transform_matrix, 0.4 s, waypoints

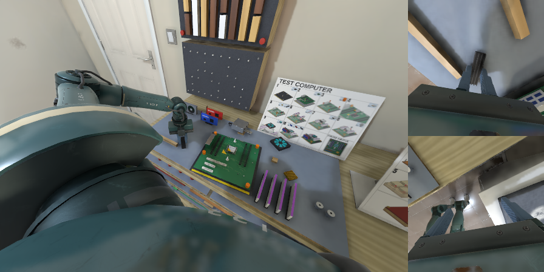R 361 -381 216, 0 0 -100, 0 -100 0, 110. L 346 487 30, -1 0 -100, 83 -55 -1, 21. Base. Head 46 44. Camera 86 59 544, 50 51 -70, 72 -69 0
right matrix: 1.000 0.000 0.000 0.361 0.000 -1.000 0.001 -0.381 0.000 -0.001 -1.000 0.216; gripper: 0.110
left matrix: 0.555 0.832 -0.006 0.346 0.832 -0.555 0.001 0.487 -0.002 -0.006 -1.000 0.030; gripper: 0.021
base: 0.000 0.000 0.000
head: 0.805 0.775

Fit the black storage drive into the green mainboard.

left matrix: 0.559 0.829 -0.006 0.347 0.829 -0.559 0.001 0.484 -0.002 -0.006 -1.000 0.048; gripper: 0.000
head: 0.802 0.775
